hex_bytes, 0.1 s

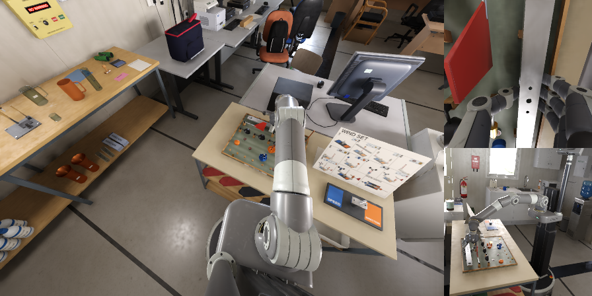R 384 888 736, 5 99 9, 48 -10 87, 33, tips 0 -8 173, 30 49 178, 0 49 178, -30 49 178. Base. Camera 924, 0 85 53, 100 0 0

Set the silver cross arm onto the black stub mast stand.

7FD8057BB800800800E09800800800800800800800800800800800800800800800
